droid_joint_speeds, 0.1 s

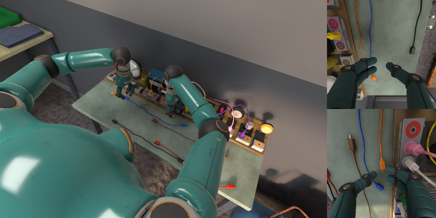R joints 78 18 -58 66 -117 98 -122, 520 -18 49, 0 -10 -100, 100 0 0, 20, tips 0 -19 146, 12 18 147, -12 18 147. L joints 64 54 -47 106 -108 104 -127, 453 216 103, 3 8 -100, -99 10 -2, 19, tips 0 19 146, 12 -18 147, -12 -18 147. Torso joints 476. Base. Camera 12 -221 729, 57 29 -77, 50 -86 5

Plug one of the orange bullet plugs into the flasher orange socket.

[0.00, -0.03, 0.00, -0.11, 0.04, -0.01, -0.11, 0.84, 0.000, 0.000, 0.000, 0.000, 0.000, 0.000, 0.000, 0.000, 0.000, 0.00, 0.00, -0.01, -0.03, 0.00, -0.02, -0.02, 0.84, 0.000, 0.000, 0.000, 0.000, 0.000, 0.000, 0.000, 0.000, 0.000, 0.000, 0.000, 0.000, 0.00]
